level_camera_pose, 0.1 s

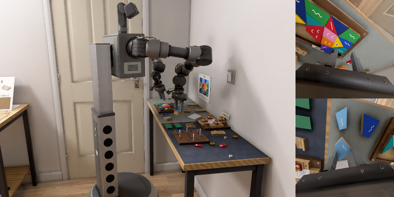R 218 458 1566, 1 100 0, -54 1 84, 45. L 122 452 1878, 28 95 15, -47 0 89, 40. Base. Camera 527, 0 23 97, 100 1 0
R554615641501600500446501584045 L530613720528595515453500589040 B500500500

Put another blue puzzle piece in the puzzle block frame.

R554613645500600500461501592039 L534612722523596518439500580033
